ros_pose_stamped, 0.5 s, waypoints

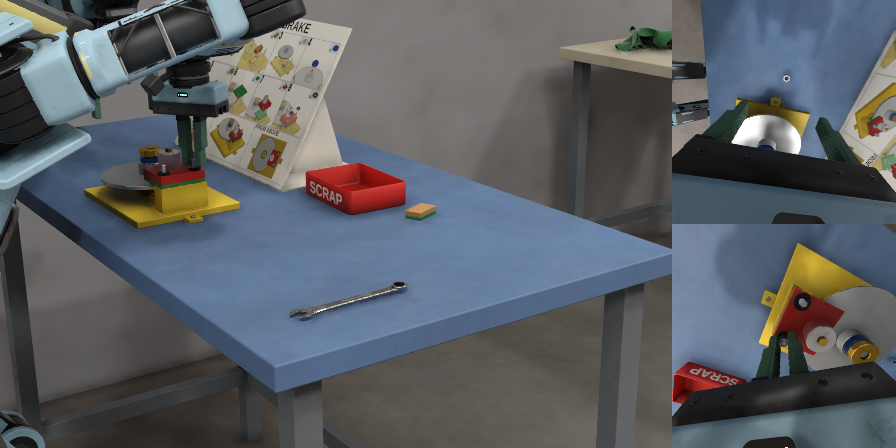R 395 -59 90, 0 0 -100, -61 79 0, 12. L 379 182 134, 1 1 -100, 100 0 1, 95. Base. Camera -326 -1636 533, 50 81 -31, 84 -54 -2
right_pose: {position: {x: 0.3949, y: -0.0586, z: 0.0904}, orientation: {x: -0.320, y: 0.947, z: 0.001, w: 0.002}}
right_gripper: {position: 0.0120}
left_pose: {position: {x: 0.3792, y: 0.1818, z: 0.1336}, orientation: {x: -0.706, y: -0.708, z: -0.006, w: 0.001}}
left_gripper: {position: 0.0950}
base: {forward: 0.0000, left: 0.0000, turn_left: 0.000}

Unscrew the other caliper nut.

right_pose: {position: {x: 0.3950, y: -0.0576, z: 0.0905}, orientation: {x: -0.775, y: 0.633, z: -0.002, w: 0.006}}
right_gripper: {position: 0.0000}
left_pose: {position: {x: 0.3792, y: 0.1820, z: 0.1336}, orientation: {x: -0.706, y: -0.708, z: -0.006, w: 0.001}}
base: {forward: -0.0001, left: 0.0000, turn_left: 0.000}
